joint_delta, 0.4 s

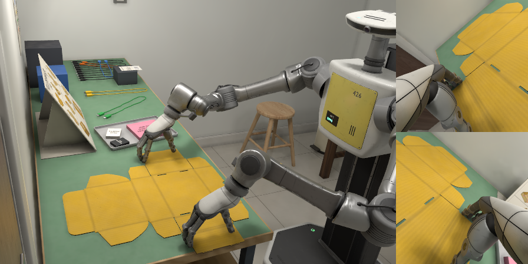R joints 51 41 -39 96 42 -83 42, 744 -219 820, -7 0 -100, 99 10 -7, 104, tips 9 -10 133, 25 113 135, 6 116 135, -11 113 131. L joints 53 45 -46 98 45 -80 49, 738 218 820, -7 1 -100, -99 7 7, 104, tips 9 10 133, 25 -113 134, 6 -115 135, -11 -113 131. Torso joints 590. Base. Camera 1116 913 1510, -37 -81 -44, -92 38 7

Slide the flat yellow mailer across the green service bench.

R453530515609504456533500i500499500m500493501r500500500 L453537514623495448561500t500500500i500501500m500504501 T499 B500500500
